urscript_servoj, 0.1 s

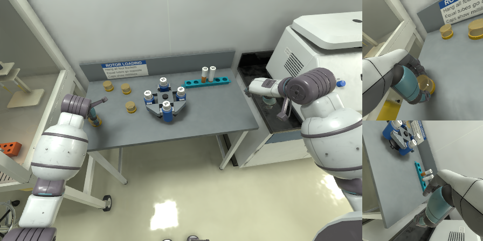R joints 17 41 1 126 37 -76 -25, 591 -361 966, 28 -32 -90, 77 64 0, 42, tips 21 16 153, 21 100 155, 8 55 93. L joints 23 26 -5 103 -1 -82 48, 659 414 800, 1 1 -100, -77 -64 -1, 43, tips 21 -25 153, 34 -88 155, 9 -88 155. Torso joints 534. Base. Camera 143 -5 1499, 56 -4 -83, -6 -100 0
servoj([0.2905, 0.7112, 0.0122, 2.1946, 0.6543, -1.3243, -0.4291]) # right
rq_move(166) # right
set_thumb([0.021, 0.016, 0.153]) # right
set_index([0.021, 0.100, 0.155]) # right
set_middle([0.008, 0.055, 0.093]) # right
servoj([0.3932, 0.4537, -0.0934, 1.7895, -0.0119, -1.4287, 0.8421]) # left
rq_move(162) # left
set_thumb([0.021, -0.025, 0.153]) # left
set_index([0.034, -0.088, 0.155]) # left
set_middle([0.009, -0.088, 0.155]) # left
set_torso([0.534])
set_base([0.000, 0.000, 0.0000])

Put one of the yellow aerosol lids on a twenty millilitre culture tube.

rq_move(165) # right
set_thumb([0.022, 0.015, 0.153]) # right
set_index([0.021, 0.101, 0.155]) # right
set_middle([0.008, 0.054, 0.092]) # right
servoj([0.3948, 0.4545, -0.0922, 1.7941, -0.0103, -1.4346, 0.8405]) # left
rq_move(196) # left
set_thumb([0.022, -0.040, 0.151]) # left
set_index([0.032, -0.082, 0.154]) # left
set_middle([0.009, -0.082, 0.153]) # left
set_base([0.000, 0.000, -0.0001])
